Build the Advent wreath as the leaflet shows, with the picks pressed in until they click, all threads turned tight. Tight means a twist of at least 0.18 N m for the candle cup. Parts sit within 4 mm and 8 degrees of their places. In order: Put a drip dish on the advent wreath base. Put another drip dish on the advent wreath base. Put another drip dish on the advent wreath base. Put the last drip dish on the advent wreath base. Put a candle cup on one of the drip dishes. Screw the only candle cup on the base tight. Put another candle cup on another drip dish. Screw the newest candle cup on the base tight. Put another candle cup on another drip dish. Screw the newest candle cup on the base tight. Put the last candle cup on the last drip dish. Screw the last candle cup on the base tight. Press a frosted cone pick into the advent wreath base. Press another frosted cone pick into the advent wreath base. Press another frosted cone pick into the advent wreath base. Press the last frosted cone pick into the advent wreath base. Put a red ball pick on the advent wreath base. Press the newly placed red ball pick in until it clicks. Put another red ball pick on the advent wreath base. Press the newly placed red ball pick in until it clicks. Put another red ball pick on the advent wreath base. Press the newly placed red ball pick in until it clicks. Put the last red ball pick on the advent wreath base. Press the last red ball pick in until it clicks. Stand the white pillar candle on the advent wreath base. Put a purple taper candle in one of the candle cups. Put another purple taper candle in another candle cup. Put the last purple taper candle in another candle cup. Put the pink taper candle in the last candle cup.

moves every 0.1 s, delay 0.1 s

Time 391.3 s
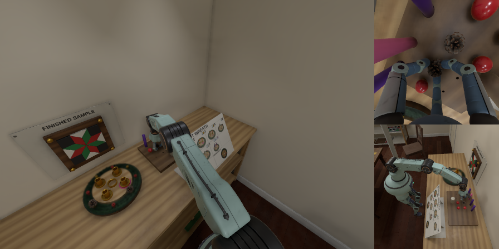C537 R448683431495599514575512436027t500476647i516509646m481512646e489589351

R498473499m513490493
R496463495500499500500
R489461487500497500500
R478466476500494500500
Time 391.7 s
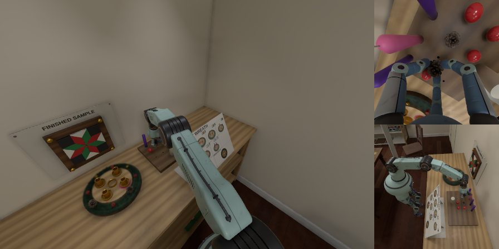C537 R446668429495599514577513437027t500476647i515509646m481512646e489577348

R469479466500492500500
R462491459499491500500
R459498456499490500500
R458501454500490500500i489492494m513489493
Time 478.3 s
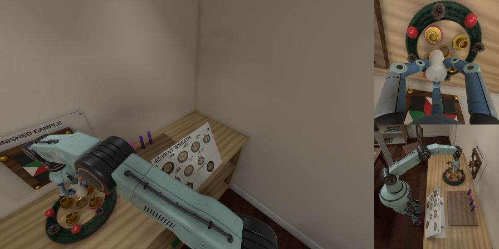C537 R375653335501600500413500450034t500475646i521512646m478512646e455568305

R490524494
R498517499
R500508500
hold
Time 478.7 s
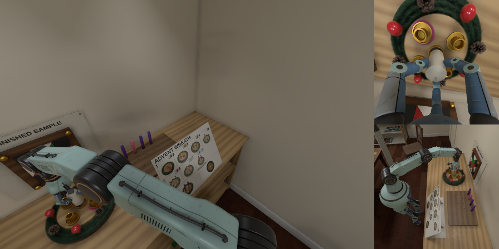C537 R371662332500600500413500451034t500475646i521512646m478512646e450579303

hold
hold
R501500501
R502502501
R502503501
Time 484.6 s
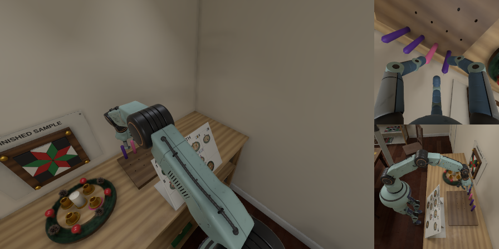C537 R415649409490594532424514436049t500467647i528516647m472516646e477559330

R530497551506496500500
R529499549504497499500
R525501544503498499500
R519505534
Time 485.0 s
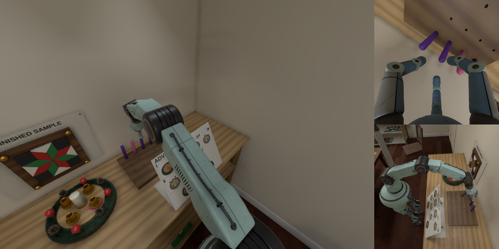C537 R428648431489592538428519433049t500467647i528516647m472516646e483565339

R514508523501499500500
R507513511
R501515503
R499509500
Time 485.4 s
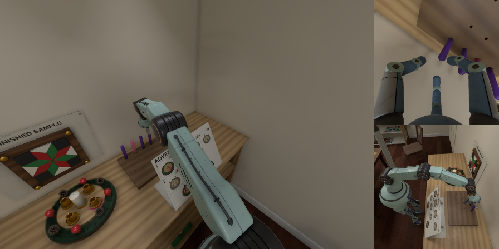C537 R434652442489591539429520432049t500467647i528516647m472516646e486574345

hold
hold
R500505500t500506500i496498500m504498500
R501510499
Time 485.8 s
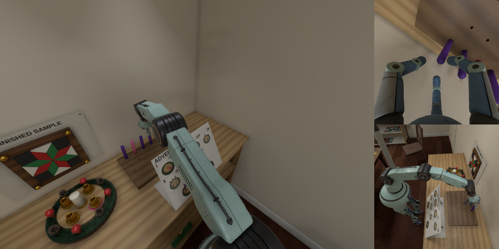C537 R434654442489591540429521432049t500467647i528516647m472516646e486575346

R501512499t500506500i496498500m504498500
R500510500t500505500i496497500m504498500
R500511500i496497500m504498500
R500512500t500503499i497498499m503498499
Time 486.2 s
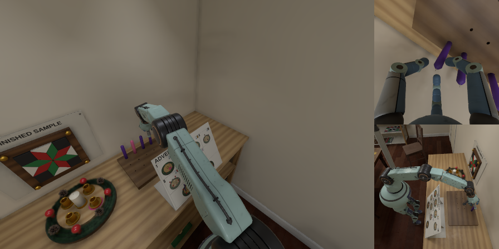C537 R434659442489591540429521432037t500475647i524513647m477514646e486577346

R500512500t500508497i491495497m509495497
R500512500t500501500i499500500m501499500
R500511500t500499501
R500511500
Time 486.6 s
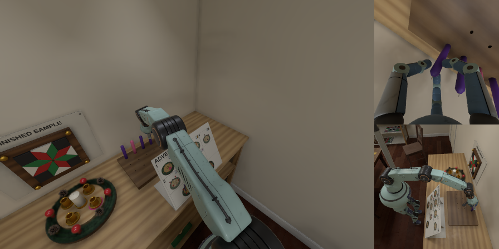C537 R434664442489591540429521432025t500480645i518510645m482510645e485579347

R500511500
R500510500t500499500
R500506500
hold
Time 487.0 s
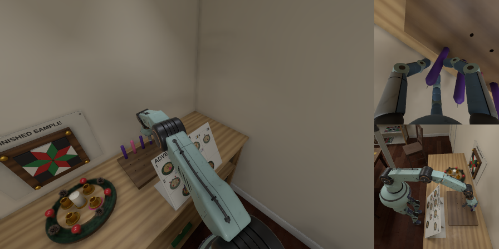C537 R434668442489591540429521432031t500477647i521512646m480512646e485582347

R500500500
hold
Rt500505500i496498500m503498500
hold
Rt500505500i496498500m504498500
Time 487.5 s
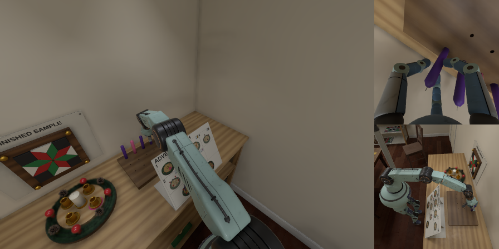C537 R434669442489591540429521432028t500478647i519511647m481511646e485582347

Rt500505500i496497500m504498500
Rt500505500i496497500
Rt500505500i496497500m504498500
Rt500502499i497499499m502498499
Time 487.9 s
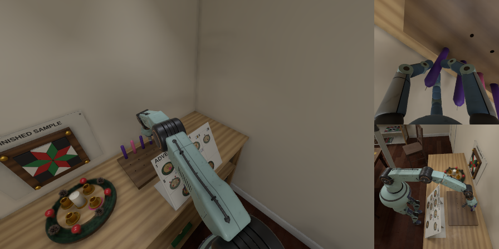C537 R434669442489591540429521432019t500484647i516509647m484509647e485582347

Rt500506496i492495495m508495495
Rt500511494i486492492m514492492
Rt500512494i485492492m515492492
R500498500i486492492
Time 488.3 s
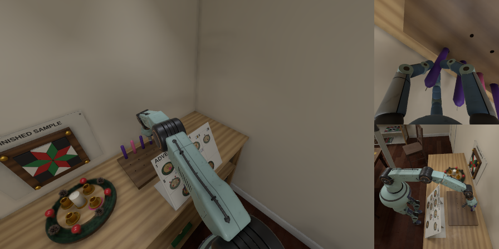C537 R434669442489591540429521432016t500485646i514508646m485509646e485582347

R500490500m513492493
R500479500
R499467500m513491493
R499458499
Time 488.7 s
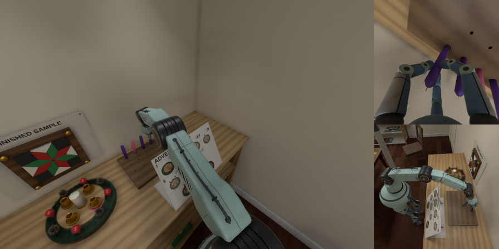C537 R434663442489591540429521432016t500485646i514508646m486509646e485580347

R497449495
R493443490
R487444481499498499500t500507497i491496496m508494496
R481449473499497499500
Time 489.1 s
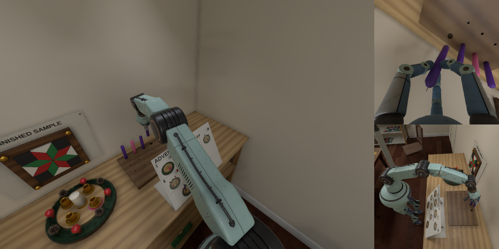C537 R432640438488591540430521432016t500485646i514508646m486509646e486568343

R474461465499496499500t500509496i489495495m510493495
R468474458498496499500t500508496i491495495m509494495
R464488452498496500500
R463499451499496500500i490495495m509493495
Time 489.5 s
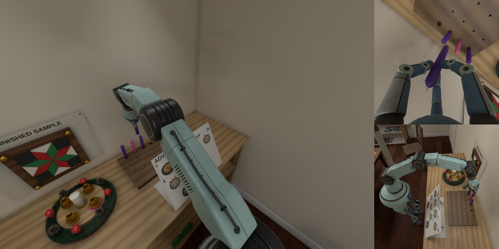C537 R420625422487592537434520428016t500485646i514508646m485509646e483556334

R463505449498495499500m509494495
R463508450498495499500t500507497
R463509451498496500500i491495495
R463510450498496500500
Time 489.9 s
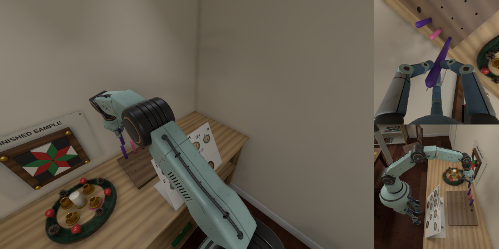C537 R402628398485593535440519423016t500485646i514508646m485509646e476550321

R463509450498496499500
R463509451499495499500
R463510450499495500500
R463510450498496500500
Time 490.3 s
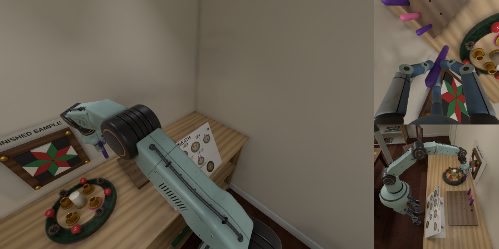C537 R386632376484593532445519418016t500485646i514508646m485509646e468552312

R463509451498496500500
R464509452499495500500
R464509451499495500500
R464510450499496500500
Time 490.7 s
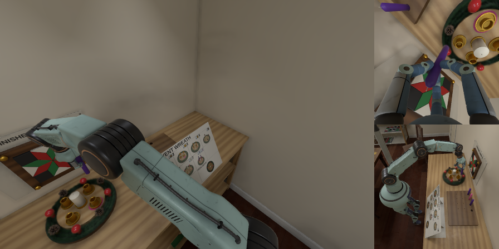C537 R372635357483594530450518415016t500485646i514508646m485509646e462556305

R464512451499496500500
R467513456499497500500
R474513465499498501500
R482514475500499501500
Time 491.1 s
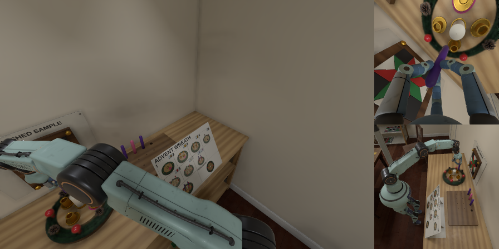C537 R356641335482594528454517413016t500485646i514508646m485509646e451569295

R491515488
R497516497
R499511500
hold
